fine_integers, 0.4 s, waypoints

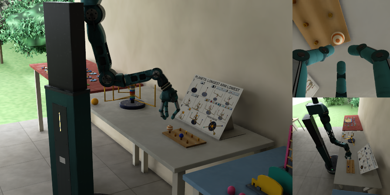R 298 -331 104, 0 1 -100, -36 93 1, 31, tips 0 -24 152, 20 12 152, -20 12 153. Base. Camera -1252 -1479 769, 73 62 -28, 65 -76 0
29774,-33085,10429,5681,-30881,-133,3054,0,-2372,15227,2027,1170,15200,-2042,1179,15254,0,0,0

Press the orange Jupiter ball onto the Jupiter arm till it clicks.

29760,-34679,8600,5244,-30997,-18,3092,0,-2312,15231,2062,1175,15212,-2077,1183,15265,0,1,0
